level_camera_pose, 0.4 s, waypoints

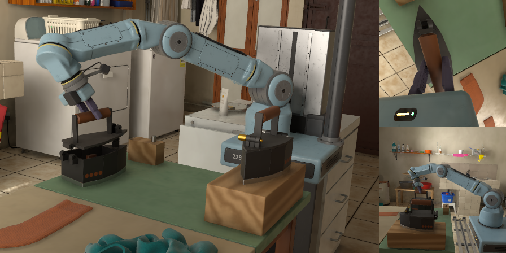R -232 289 1346, 52 84 18, 70 -30 -65, 27. Base. Camera 467, 1 22 97, 100 -6 0
R442572587552584518570470435027 B500500500

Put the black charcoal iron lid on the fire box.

R442575586553582520570471434000
